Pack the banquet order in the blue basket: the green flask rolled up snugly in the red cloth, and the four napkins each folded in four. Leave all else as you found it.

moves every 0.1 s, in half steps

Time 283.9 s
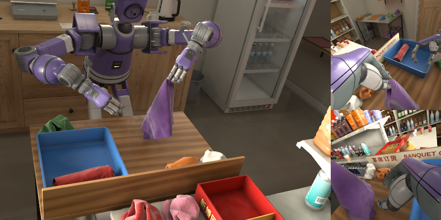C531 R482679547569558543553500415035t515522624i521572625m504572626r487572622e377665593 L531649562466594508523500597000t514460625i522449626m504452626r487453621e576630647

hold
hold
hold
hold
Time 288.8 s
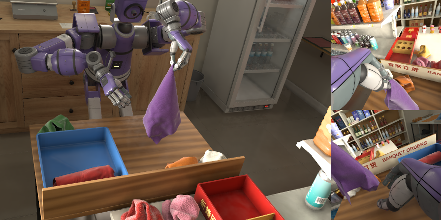C531 R490681563582557496495500400035t515522624i521572625m504572626r487572622e378667593 L531632550485594469410500544000t514460625i522448626m504452626r487453621e555612637

R508504512502514501500e523502483 L497498495500468500500
R509502511500514500500 L498498493500468500500
R509504511500514500500 L497502495501468498500
R509504511500514500500 L498500496498468499500
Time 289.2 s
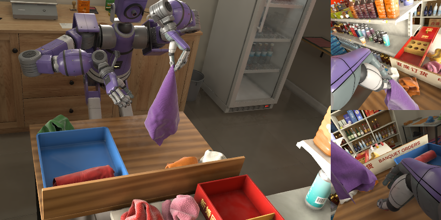C531 R492681564581557488485500401035t515522624i521572625m504572626r487572622e383668589 L531632549492594467403500522000t514460625i522448626m504452626r487453621e547611633

R508504509500514500500 L497500495498468499500
R509502508500514500500 L498500496500470500500e458494485
R506502505 L497500497500482500500
L500498500500492500500
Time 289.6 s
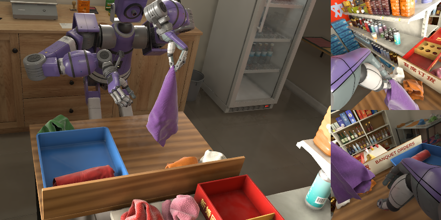C531 R494682566580557482478500403035t515522624i521572625m504572626r487572622e389670586 L531631548498594465400500505000t514460625i522448626m504452626r487453621e540610630

hold
hold
hold
hold
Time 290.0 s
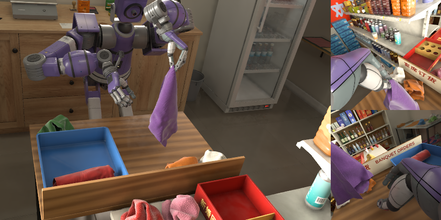C531 R494682566580557482478500403035t515522624i521572625m504572626r487572622e389670586 L531631548498594466400500505000t514460625i522448626m504452626r487453621e539610630

hold
hold
hold
hold
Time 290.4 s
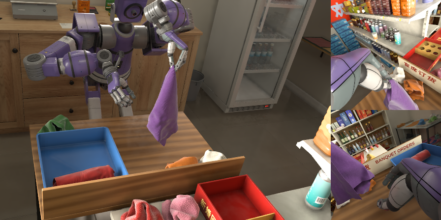C531 R494682566580557482478500403035t515522624i521572625m504572626r487572622e389670586 L531631548498594466400500505000t514460625i522448626m504452626r487453621e539610630

hold
hold
hold
hold
